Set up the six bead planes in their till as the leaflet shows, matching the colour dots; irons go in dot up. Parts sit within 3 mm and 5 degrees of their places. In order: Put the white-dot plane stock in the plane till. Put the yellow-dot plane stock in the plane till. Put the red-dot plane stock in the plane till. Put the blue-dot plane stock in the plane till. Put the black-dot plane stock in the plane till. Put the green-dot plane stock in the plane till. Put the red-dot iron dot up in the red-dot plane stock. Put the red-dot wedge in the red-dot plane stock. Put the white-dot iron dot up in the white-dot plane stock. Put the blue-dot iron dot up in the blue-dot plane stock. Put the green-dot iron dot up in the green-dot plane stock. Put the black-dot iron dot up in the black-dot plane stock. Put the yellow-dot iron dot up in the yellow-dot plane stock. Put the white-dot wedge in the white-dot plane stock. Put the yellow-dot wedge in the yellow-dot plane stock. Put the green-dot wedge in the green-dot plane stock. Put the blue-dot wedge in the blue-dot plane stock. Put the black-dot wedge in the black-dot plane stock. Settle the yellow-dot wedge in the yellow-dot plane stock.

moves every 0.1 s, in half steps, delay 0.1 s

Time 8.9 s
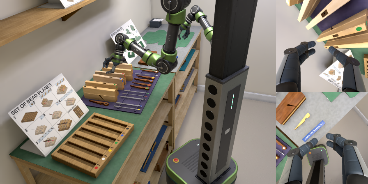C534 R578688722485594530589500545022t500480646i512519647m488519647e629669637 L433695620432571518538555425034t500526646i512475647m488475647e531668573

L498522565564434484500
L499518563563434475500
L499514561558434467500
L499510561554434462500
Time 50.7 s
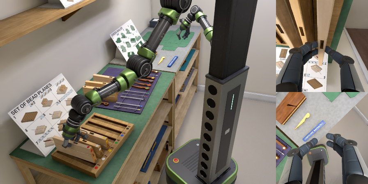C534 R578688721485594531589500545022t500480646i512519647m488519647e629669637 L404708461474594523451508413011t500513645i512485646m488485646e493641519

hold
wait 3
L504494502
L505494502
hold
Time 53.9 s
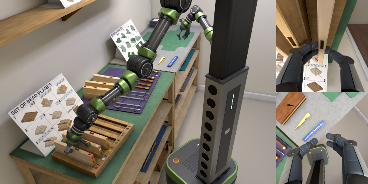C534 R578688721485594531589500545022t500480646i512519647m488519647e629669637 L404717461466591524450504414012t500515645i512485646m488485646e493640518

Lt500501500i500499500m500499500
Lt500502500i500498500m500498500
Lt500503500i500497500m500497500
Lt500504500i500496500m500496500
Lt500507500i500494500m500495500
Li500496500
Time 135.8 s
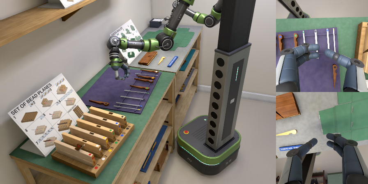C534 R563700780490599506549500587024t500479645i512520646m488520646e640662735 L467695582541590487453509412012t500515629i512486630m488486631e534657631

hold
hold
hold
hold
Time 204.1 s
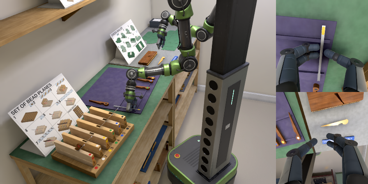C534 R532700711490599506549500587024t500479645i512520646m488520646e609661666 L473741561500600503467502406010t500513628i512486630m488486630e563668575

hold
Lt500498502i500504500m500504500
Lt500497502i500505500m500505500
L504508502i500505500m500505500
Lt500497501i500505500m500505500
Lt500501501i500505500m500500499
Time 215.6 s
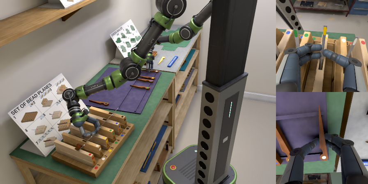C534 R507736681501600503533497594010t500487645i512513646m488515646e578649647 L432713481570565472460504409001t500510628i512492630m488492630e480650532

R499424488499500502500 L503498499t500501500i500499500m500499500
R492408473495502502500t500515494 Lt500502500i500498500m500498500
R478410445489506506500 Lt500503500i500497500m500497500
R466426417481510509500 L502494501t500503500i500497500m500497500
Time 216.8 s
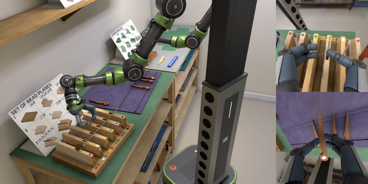C534 R486709636481594472547534582010t500487645i512513647m488515646e584658630 L429697491562576481458512410020t500519629i512482631m488482631e487655535

R449472382473514517500 L543466561542502529500
R449474383473516517500 L541470560542502529500
R449474383473516517500 L541470560542502529500
R449472383473516517500 L541472562542502529500
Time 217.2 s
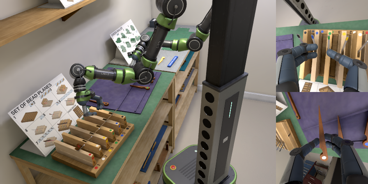C534 R476704615469586460550550570010t500487645i512513647m488515646e585660624 L436692502547588501453526416021t500520629i512482631m488482631e499661537

R449472383473514517500 L543472561542502529500
R450474384474514515500 L543472561542502529500
R450474384474514515500 L543472561542502529500
R449474382473516517500 L543472561542502529500
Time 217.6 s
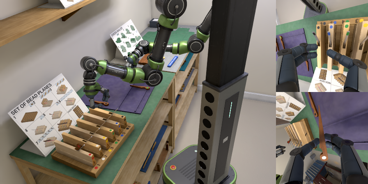C534 R467699597460577451550563559010t500487645i512513647m488515646e584660619 L442688512532593520446535423021t500520629i512482631m488482631e508665538

R449474382475516517500 L541472560542502529500
R449474382475516517500 L541474560540502528500
R449474383476514516500 L537476556539502526500
R449474383474514515500 L533480549533502523500
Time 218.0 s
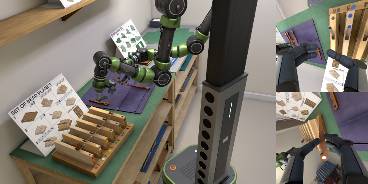C534 R456694573447563443548578541010t500487645i512513647m488515646e580658611 L449682525514589544437543435021t500520629i512482631m488482631e522668540

R450474386474514515500 L527484538527500518500
R452476391476514516500 L522490529520500513500
R461480411481514513500 L516504524512500507500
R471486432487510510500 L509518524
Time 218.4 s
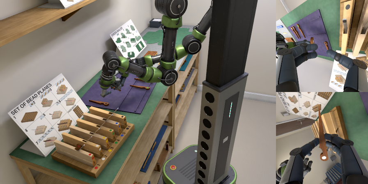C534 R448690555438550439544586527010t500487645i512513647m488515646e574655606 L452680531507583555433545441021t500520629i512482631m488482631e528669542

R486490461491506505500 L507530525
L507534525
L507534525
L506530520t500496500i500505500m500505500
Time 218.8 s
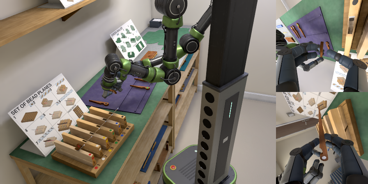C534 R445689548435545439543588520010t500487645i512513647m488515646e569651601 L453687536506582556433545442021t500520629i512482631m488482631e534669545

R503498499 L505520513t500495500
Lt500495500i500505500m500505500
Lt500495500i500505500m500505500
L503498499t500495500i500505500m500505500
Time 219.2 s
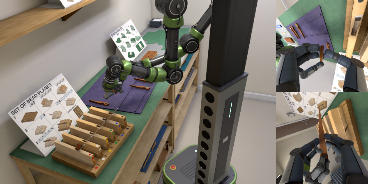C534 R445689548435545439542588520010t500487645i512513647m488515646e569651601 L453689538506583556433545441010t500514629i512487631m488487631e536669546

Lt500495500i500505500m500505500
Lt500495500i500506500m500506500
Lt500498499i500502499m500502499
Lt500494495i500505496m500504496
Lt500490492i500507494m500507494
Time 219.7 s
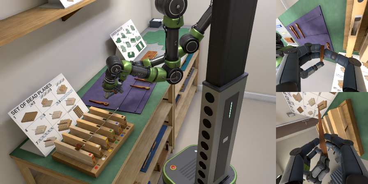C534 R445689548435545439542588521010t500487645i512513647m488515646e569651601 L453689538506583556433545441004t500511630i512490632m488490632e536669546

Li500508495m500508495
Lt500490494
Li500508496
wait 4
L503496497
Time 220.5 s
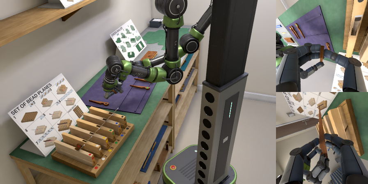C534 R445689548435545439542588520010t500487645i512513647m488515646e569651601 L453689537506583556433545441002t500510628i512491630m488491630e536669546

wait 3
Rt500507497i500493497m500493497 Lt500489493i500510495m500509495
Rt500501500i500499500m500499500 Lm500510494
Rt500499500i500502500m500502500 Lt500488492
Rt500498500i500503500m500503500
Rt500497500i500504500m500504500 Lm500510495
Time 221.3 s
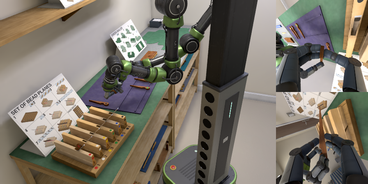C534 R445689548435545439543588520014t500484645i512515647m488517646e569651601 L453689537506583556433545441002t500510628i512491630m488491630e536669546

Rt500495500i500506500m500504500
Rt500495500m500502500
Rm500501500
Ri500501499
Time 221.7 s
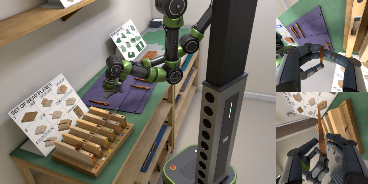C534 R445689548435546439542588521024t500479645i512521647m488520646e569651601 L453689537506583556433545441002t500510628i512491630m488491630e536669546

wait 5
R515490511 L493502486498500499500
R537478534502500501500 L478508460493500497500
R556476562508496497500t500502500m500499500 L466504428484498493500
R566488588514492493500t500505498i500497499m500497499 L464494403473496486500
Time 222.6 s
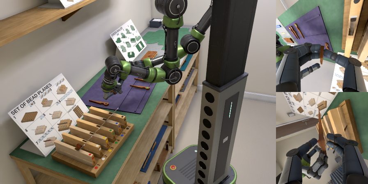C534 R448687552435546440543588521024t500478645i512520646m488520646e576656604 L451690533507584554433544440002t500510628i512491630m488491630e531669544

R564506603523488488500t500501500i500499500m500499500 L466482389466494483500
R558524611527484483500t500504498i500496499m500497499 L467478381461492480500
R553532613530482481500t500499501i500501501m500501501 L468476379459492480500
R553538613532482481500t500498501i500501501 L468476379459492480500
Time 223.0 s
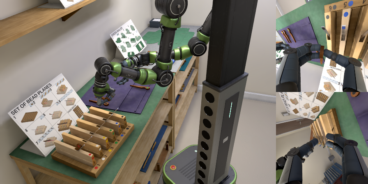C534 R459688570443559442547581536019t500482644i512518646m488518646e585661611 L444688513515592537440538430001t500510628i512491630m488491630e516667537

R553538613532482481500i500501501 L468476379459494480500
R556540612532482481500 L468478379459494480500
R556538612533480480500 L471478378457494479500
R554538611535480480500 L469478377457492479500
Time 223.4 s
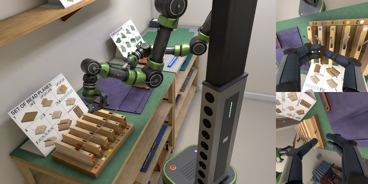C534 R468696590456575450550566556022t500480645i512519647m488519647e587661617 L438684491526595515448527419001t500510628i512491630m488491630e503662530

R551536612534480482500 L469480382458494481500
R551538612532482481500 L470486389460494482500t500489493i500510494m500510494
R552538610532482481500 L477502409467496485500
R554538611533482480500 L484524438476496490500
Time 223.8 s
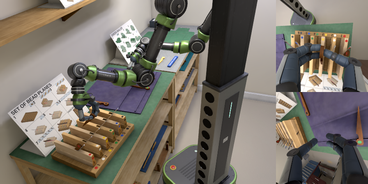C534 R478703610471588462549548573022t500480645i512519647m488519647e586660622 L433682470537593494454513412002t500510628i512491630m488491630e492656525

R552538610533480480500 L493532466
R552538610532480481500 L499524487
R552538610534480482500
R554538611534482482500
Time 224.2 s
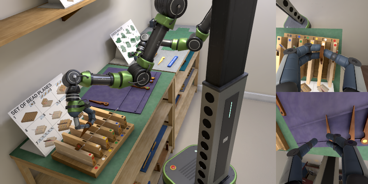C534 R487711631485596478545526586022t500480645i512519647m488519647e584659627 L431686464541590487455508411001t500510628i512491630m488491630e491655524

R553538608532482481500
R553542604532482481500
R542546588527486483500
R530556561520490489500
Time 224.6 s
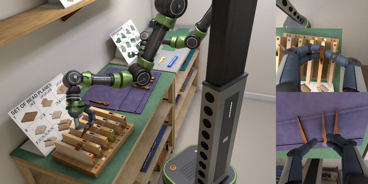C534 R496718650497600497536504593022t500480645i512519647m488519647e582657632 L431686464540591487455507411001t500510628i512491630m488491630e491655524

R518550534511494494500
R510532513
hold
hold
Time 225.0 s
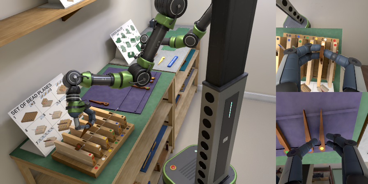C534 R499726657501600503533497594022t500480645i512519647m488519647e581656633 L431686464540591487455507411001t500510628i512491630m488491630e491655524

hold
hold
R503512499 L511506496500502500500
R503526499 L519512491500504500500
R503532499500498500500 L525516489503504499500
